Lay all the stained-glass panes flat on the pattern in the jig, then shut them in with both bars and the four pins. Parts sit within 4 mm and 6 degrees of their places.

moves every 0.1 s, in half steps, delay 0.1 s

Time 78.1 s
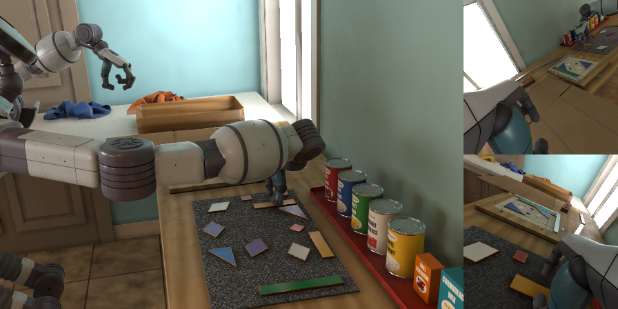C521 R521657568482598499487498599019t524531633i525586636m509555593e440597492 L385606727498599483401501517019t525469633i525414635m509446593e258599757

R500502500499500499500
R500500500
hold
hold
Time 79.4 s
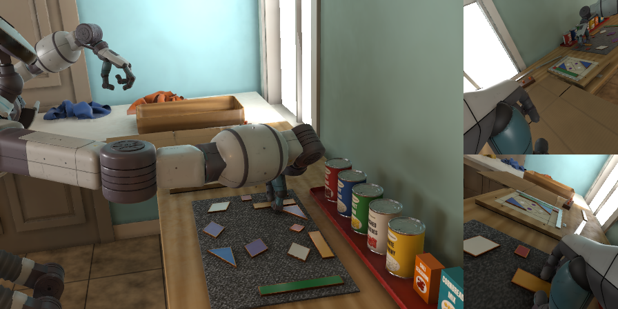C521 R521659568483598498487500599012t524535633i526578636m509555593e440598493 L384606727498599483401501517019t525469633i525414635m509446593e258599757

Rt501510495i502490494
Rt501510496m500500496
R500494500t501512496i502488495m500500496
R499484501500502500500m500500496
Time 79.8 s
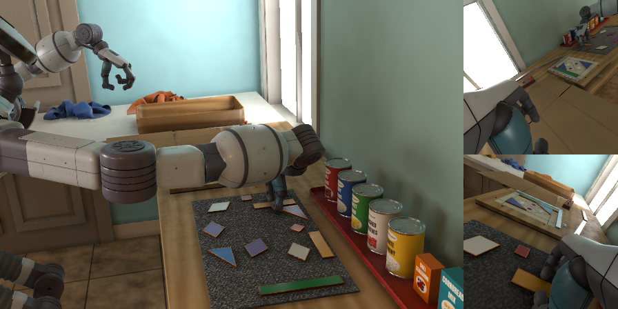C521 R521659568483598498487500599011t525535633i527578635m509554588e440598493 L384606727498599483401501517019t525469633i525414635m509446593e258599757

R499464510500506500500t501512495m500500496
R496450524500514500500e492474486
R487454552501530499500m500500496e489472474
R481470578501548499500e483476466
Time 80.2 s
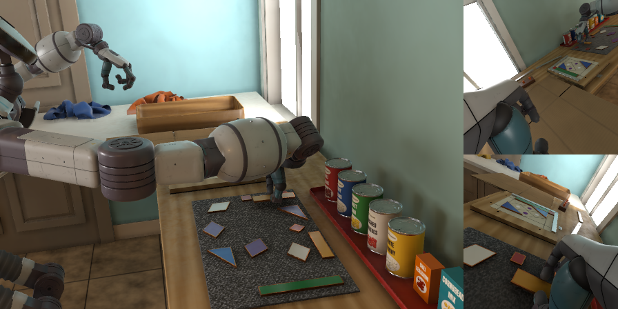C521 R520652572483599499494500600011t524535634i526578636m509554584e439594490 L385606727498599483401501517019t525469633i525414635m509446593e258599757

R476486595503558500500m500500496e480480466
R474494602504562499500e486474474
R473500600503562497500e493464487
R474502596503558497500m500501499e499448501
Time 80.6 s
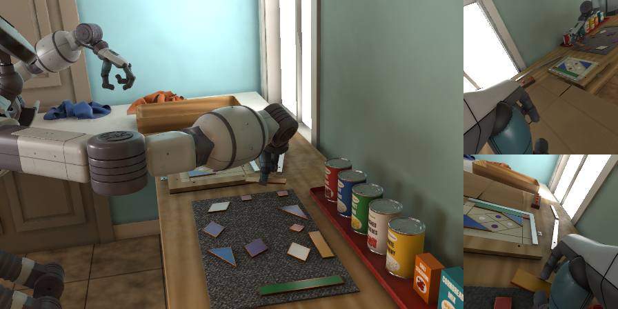C521 R515649592484599507535499594011t524535634i526578636m509554580e437588485 L384606727498599483401501517019t525469633i525414635m509446593e258600757

R477496590503552497500e501438513
R477500582503548497500e506442523
R480500576503546497500e508440537
R480502573503544497500e514446545
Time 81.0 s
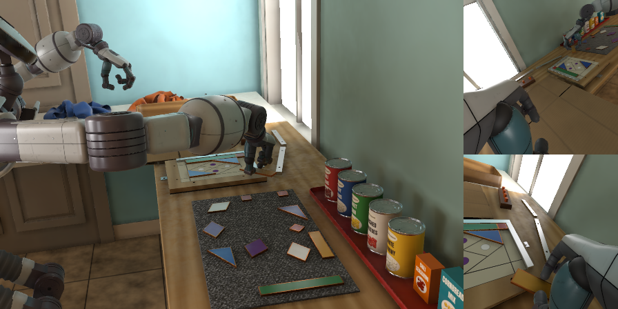C521 R511649610489599513567498574012t524535634i526578636m509555579e438575491 L384606727498599483401501517019t525469633i525414635m509446593e258599757

R480500573503542497500e517478542
R480500573500542497500e522512545 Le500504500
R477502582500550497500e531538560 Le500504500
R477502593500556497500e535530581
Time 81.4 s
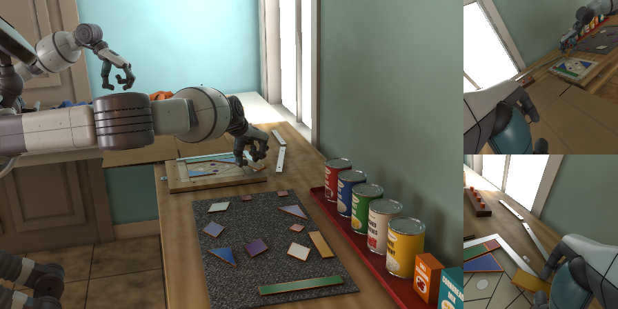C521 R507649626495598516587497549012t524535634i526578636m509555579e443575501 L384606727498599483401501517019t525469633i525414635m509446593e258600757

R478506586501552496500
R484510569500540497500
R490516538499522499500
R496518516499508499500
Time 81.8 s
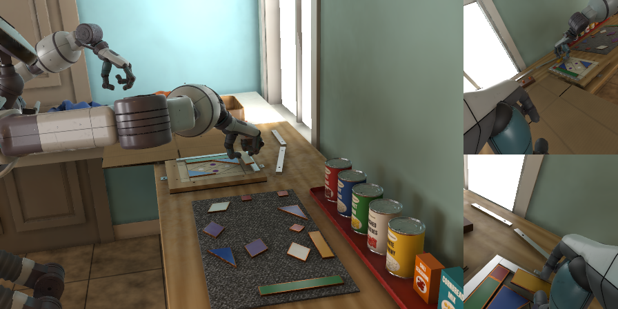C521 R503650642502598518598495518012t524535634i526578636m509555579e448578517 L384606727498599483401501517019t525469633i525414635m509446593e258600757

R500514500
hold
R500500500
hold
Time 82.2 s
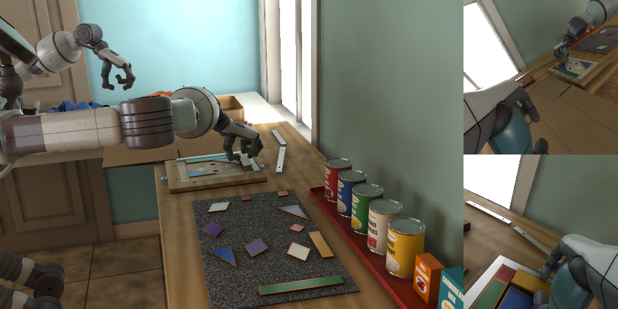C521 R503653642503598518599494516012t524535634i526578636m509555579e448579517 L385606727498599483401501517019t525469633i525414635m509446593e258600757

hold
R500502500
R500506500
R501510501
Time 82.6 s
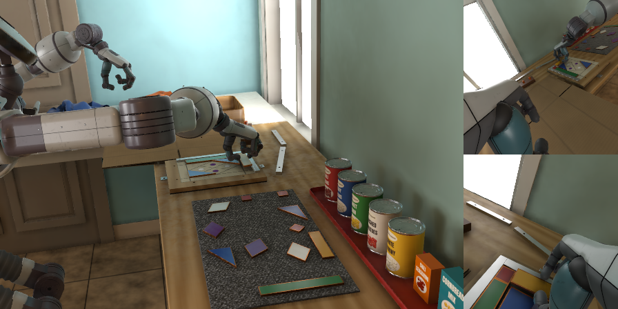C521 R503653643503598518598494516012t524535634i526578636m509555579e449580518 L384606727498599483401501517019t525469633i525414635m509446593e258600757

R501510501
hold
R499502501
hold
